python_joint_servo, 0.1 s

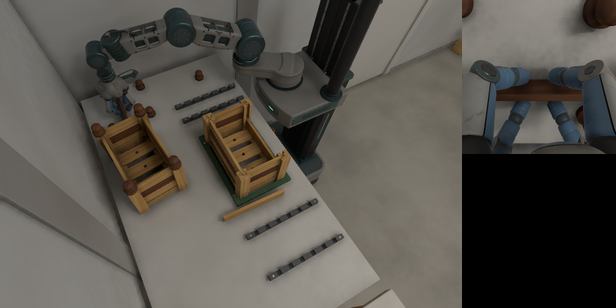R joints 36 -25 60 46 0 73 -56, 715 -197 31, 0 0 -100, 70 71 0, 41, tips 0 -30 157, 30 0 157, 0 30 157, -31 0 158. Torso joints 589. Base. Camera 683 710 979, -24 -45 -86, -89 46 1
arm.servo_j([0.631, -0.441, 1.051, 0.808, -0.003, 1.281, -0.982])
arm.gripper.move(0.041)
arm.move_thumb(0.000, -0.030, 0.157)
arm.move_index(0.030, 0.000, 0.157)
arm.move_middle(0.000, 0.030, 0.157)
arm.move_ring(-0.031, 0.000, 0.158)
torso.move(0.589)
base.move(0.000, 0.000, 0.000)

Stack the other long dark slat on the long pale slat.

arm.servo_j([0.631, -0.442, 1.051, 0.809, -0.002, 1.281, -0.982])
arm.gripper.move(0.033)
arm.move_thumb(0.000, -0.026, 0.157)
arm.move_index(0.026, 0.000, 0.157)
arm.move_middle(0.000, 0.026, 0.157)
arm.move_ring(-0.026, 0.000, 0.158)
